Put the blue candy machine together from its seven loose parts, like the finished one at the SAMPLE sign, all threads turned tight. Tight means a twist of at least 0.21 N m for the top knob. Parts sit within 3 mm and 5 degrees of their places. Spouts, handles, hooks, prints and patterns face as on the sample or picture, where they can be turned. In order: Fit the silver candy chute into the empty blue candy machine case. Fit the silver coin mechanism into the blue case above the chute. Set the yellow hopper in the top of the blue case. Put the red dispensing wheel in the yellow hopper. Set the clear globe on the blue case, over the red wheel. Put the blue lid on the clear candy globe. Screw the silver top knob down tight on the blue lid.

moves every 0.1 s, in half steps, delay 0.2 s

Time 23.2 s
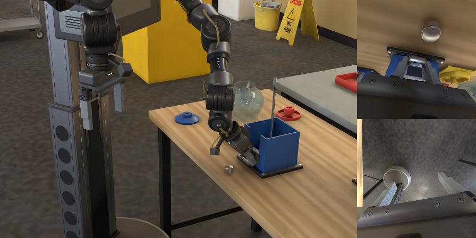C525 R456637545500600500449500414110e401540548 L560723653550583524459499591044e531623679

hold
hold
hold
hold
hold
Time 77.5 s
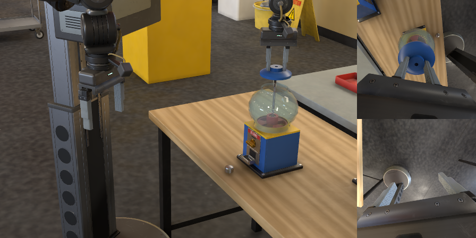C525 R456637545500600500449500414110e401540548 L577647661500600500400500508039e570554717

L498510502
L498514502
L500516502
L500522502
L500524500
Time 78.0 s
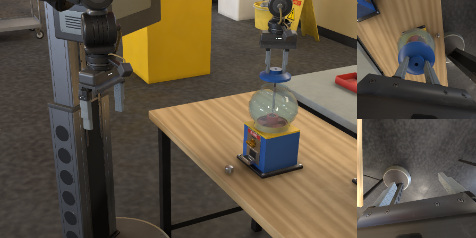C525 R456637545500600500449500414110e401540548 L577650661500600500400500508039e571556717

L500530500
L500530500
L500530502
L500526500
L500518500
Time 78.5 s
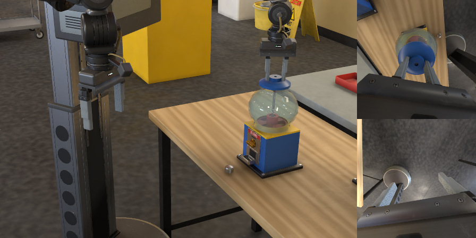C525 R456637545500600500449500414110e401540548 L577657661500600501400500508039e571561716

L498512500
hold
hold
hold
L500500502498500500517
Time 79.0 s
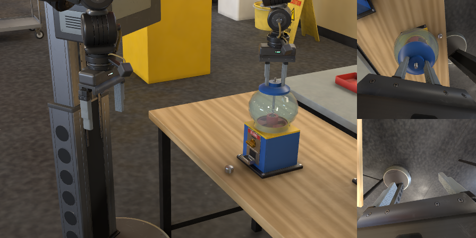C525 R456637545500600500449500414110e401540548 L577659661500600500400500508039e571563715

hold
hold
L500500500
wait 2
L500492500
L500482500
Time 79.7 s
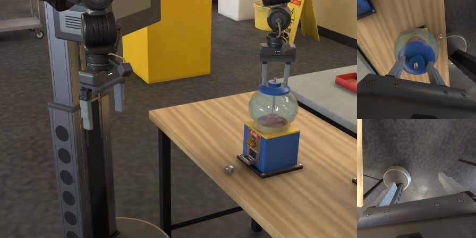C525 R456637545500600500449500414110e401540548 L577659661500600500400500508056e572563716

L500464500
L496452498500498500497
L483444481502490500497
L465450459502480500500
L441472437502468500500
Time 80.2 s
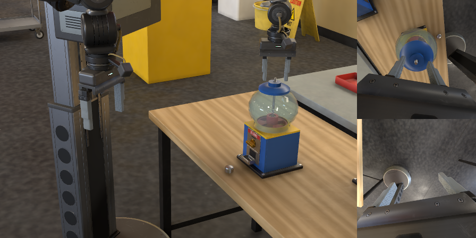C525 R456637545500600500449500414110e401540548 L577652660500600499400500507056e571558716

L422502426500460500500
L413540433500460500500
L412568447500462500500
L419588461500464500500
L426596470500464500500
